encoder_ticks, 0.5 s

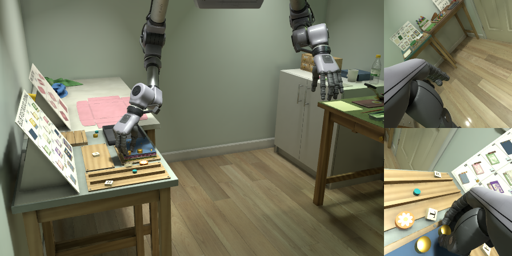R joints -41 12 90 -41 -30 82, 175 -393 43, -1 0 -100, 76 -65 0, 13, tips 15 33 124, 22 62 125, 5 61 125, -12 43 55, -28 40 51. L joints -56 26 143 -1 -51 26, 217 314 266, 0 0 -100, -100 0 0, 96, tips 15 12 123, 26 -105 124, 5 -106 125, -16 -106 122, -40 -102 103. Torso joints 784. Base. Camera 1489 -252 595, -94 7 -33, 8 100 0
1580,2179,3073,1585,1711,2983,13,15,33,124,22,62,125,5,61,125,-12,43,55,-28,40,51,1417,2339,3677,2032,1469,2348,96,15,12,123,26,-105,124,5,-106,125,-16,-106,122,-40,-102,103,784,0,0,2048

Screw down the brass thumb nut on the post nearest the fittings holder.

1622,2126,3078,1575,1537,3119,0,16,44,121,22,57,123,5,55,123,-12,43,56,-27,39,52,1417,2338,3677,2032,1469,2348,96,15,12,123,26,-105,124,5,-106,125,-16,-106,122,-40,-102,103,784,0,0,2048
